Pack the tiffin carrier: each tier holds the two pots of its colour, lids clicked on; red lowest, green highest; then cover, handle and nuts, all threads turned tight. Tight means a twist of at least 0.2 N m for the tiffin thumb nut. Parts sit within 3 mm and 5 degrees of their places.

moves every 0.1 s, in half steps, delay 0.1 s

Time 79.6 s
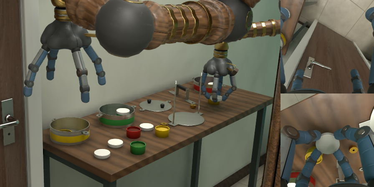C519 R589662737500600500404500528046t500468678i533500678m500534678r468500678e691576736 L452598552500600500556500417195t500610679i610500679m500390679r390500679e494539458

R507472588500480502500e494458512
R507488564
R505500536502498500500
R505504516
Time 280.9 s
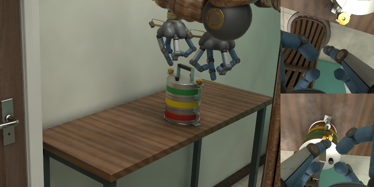C519 R536623722500600500599500515014t500500679i535500632m500534632r466500632e634553755 L573622672500600500466500594015t500500679i534500632m500465632r466500632e482525630

R502522498
R500520496
R498514496500500500500
R498512496
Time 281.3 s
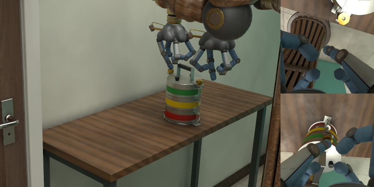C519 R535627722500600500599500515013t500501678i535500632m500534632r466500632e634556755 L573622672500600500466500594015t500500679i534500632m500465632r466500632e482525630

R500516498
Rt500496502
Rt500494504
R506514498
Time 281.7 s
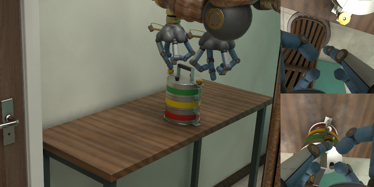C519 R535627722499600500599501515010t500505676i535500632m500534632r466500632e634556755 L573622671500600500466500594015t500500679i534500632m500465632r466500632e482525630

Rt500492505
R504514498500506498500t500494503e496500500
R504516498500540498500t500493503
R504516500500576498500t500493504
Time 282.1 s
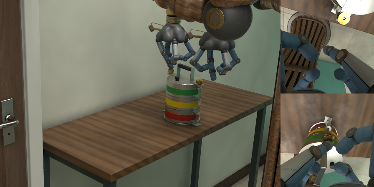C519 R535627722500600500600500502009t500505676i535500632m500534632r466500632e633556755 L573622671500600500466500594015t500500679i534500632m500465632r466500632e482525630

R506514500500590500500t500489506
R506514498500592500500t500488506e502520498
R506514498500594498500t500485507e498518498
R504516498500594498500t500489505e498522498
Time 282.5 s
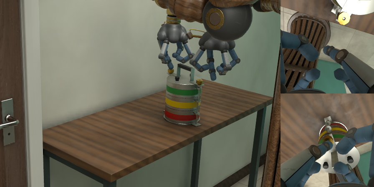C519 R535627722499600500583501445011t500504677i535500632m500534632r466500632e634558755 L573622671500600500466500594015t500500679i534500632m500465632r466500632e482525630

R504516498500594500500t500487506e498524496
R504516498500594500500e498524496
R504516498500594498500t500489506e502524498
R504514496500592498500t500490506e502526498
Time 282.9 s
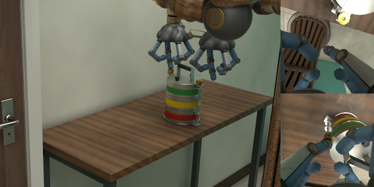C519 R535627723499600500517500402011t500503676i535500632m500534632r466500632e634562755 L573622671500600500466500594015t500500679i534500632m500465632r466500632e482525630

R504514496500592498500t500489506e498528496
R504514496500594500500t500488507e500526496
R504516494500594500500t500487507e502526496
R504514494500592498500t500486508e500528496
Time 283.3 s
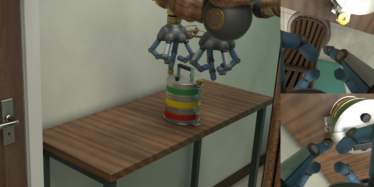C519 R536627723499600501457500410011t500504676i535500632m500534632r466500632e635565754 L573622672500600500466500594015t500500679i534500632m500465632r466500632e482525630

R502516494498592498500t500483508e496530494
R502516494500594498500e496530494
R502516494500594500500t500482509e500530494
R502516494500592500500e500530494
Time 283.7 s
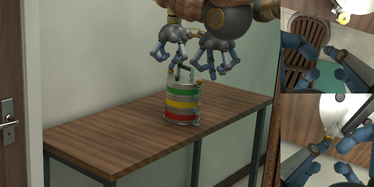C519 R536627722499600500405499469012t500502677i534500632m500534632r466500632e634570753 L573622671500600500466500594015t500500679i534500632m500465632r466500632e482525630

R504516494498592498500e496532492
R502516494498594498500t500481509e496534492
R502516494500594498500t500480509e496534492
R502518494500592500500e496534490
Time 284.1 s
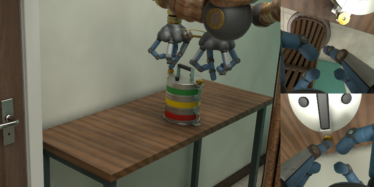C519 R536627722500600500405499530012t500503677i534500632m500534632r466500632e634574752 L573622671500600500466500594015t500500679i534500632m500465632r466500632e482525630

R502518494500592500500t500479509e498536490
R500518494498596498500e494538488
R500516494498598498500e494538488
R500516494500596500500t500479510e498538488
